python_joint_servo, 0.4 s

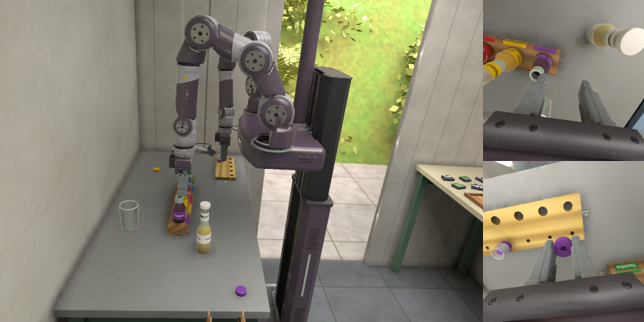R joints 53 18 72 96 4 -6 -57, 186 -358 105, -1 0 -100, 0 100 0, 27. L joints -8 28 30 120 1 3 8, 332 148 193, 0 0 -100, 0 100 0, 49. Torso joints 828. Base. Camera 245 1191 744, -9 -92 -39, -99 6 8
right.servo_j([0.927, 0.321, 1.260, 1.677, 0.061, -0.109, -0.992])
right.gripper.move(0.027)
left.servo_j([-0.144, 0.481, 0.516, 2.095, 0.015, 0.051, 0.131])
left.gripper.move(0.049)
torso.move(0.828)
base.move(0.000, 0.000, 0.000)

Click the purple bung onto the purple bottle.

right.servo_j([0.543, 0.120, 1.137, 1.865, 0.039, 0.029, -0.586])
right.gripper.move(0.000)
left.servo_j([0.201, 0.363, 0.513, 2.257, -0.111, 0.015, -0.088])
